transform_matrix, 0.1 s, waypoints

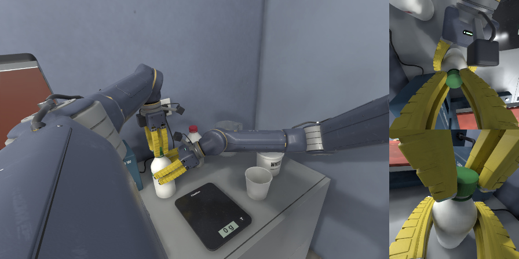R 670 -176 105, 63 68 -38, 74 -68 0, 72. L 659 -188 189, 0 1 -100, -93 37 0, 22. Camera 198 149 532, 59 -68 -44, -78 -62 -7
right matrix: 0.262 0.735 0.625 0.670 0.282 -0.678 0.679 -0.176 0.923 -0.001 -0.385 0.105; gripper: 0.072
left matrix: -0.367 -0.930 0.000 0.659 -0.930 0.367 0.005 -0.188 -0.005 0.001 -1.000 0.189; gripper: 0.022

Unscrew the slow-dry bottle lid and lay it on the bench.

right matrix: 0.258 0.744 0.617 0.670 0.285 -0.669 0.687 -0.176 0.923 -0.002 -0.385 0.106; gripper: 0.063
left matrix: 0.171 -0.985 -0.001 0.659 -0.985 -0.171 -0.003 -0.188 0.002 0.002 -1.000 0.191; gripper: 0.001
